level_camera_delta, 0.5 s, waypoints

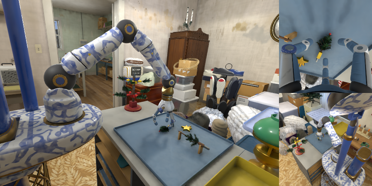R 166 398 714, 1 100 0, -51 1 86, 76, tips 0 -46 147, 40 23 146, -40 23 146. Base. Camera 456, 1 29 96, 100 -5 0

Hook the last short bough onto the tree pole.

R500533502500501500501t500500500i501501500m500500500 B500501500
